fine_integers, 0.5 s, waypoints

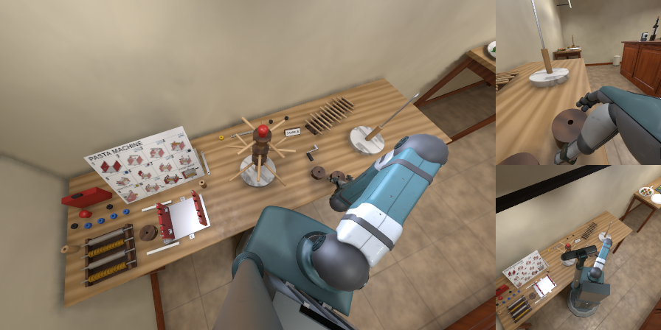R 509 -95 869, 61 36 -71, 50 -86 0, 88, tips 15 -5 125, 24 99 126, 6 98 125. Base. Camera -5 201 1736, 38 19 -90, 45 -89 0
50948,-9457,86923,-26358,-7129,-10898,8814,1486,-462,12461,2420,9872,12569,627,9833,12523,0,0,0

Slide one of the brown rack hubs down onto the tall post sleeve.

51663,-9153,86304,-26327,-7223,-10861,8353,1486,-62,12461,2420,9472,12569,627,9333,12523,1,0,0
